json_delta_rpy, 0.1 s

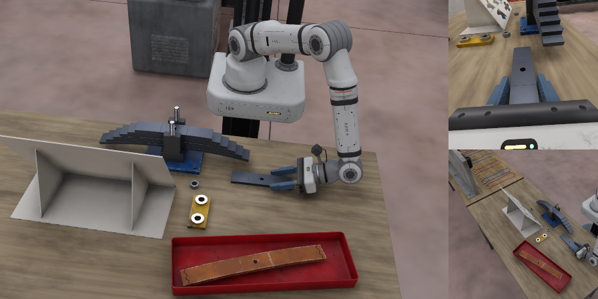R 487 124 15, -1 -94 -35, -100 1 -1, 50. Base. Camera 1531 17 1059, -74 -4 -67, -10 99 6

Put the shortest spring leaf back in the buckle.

{"arm": {"grip": 0.32}}
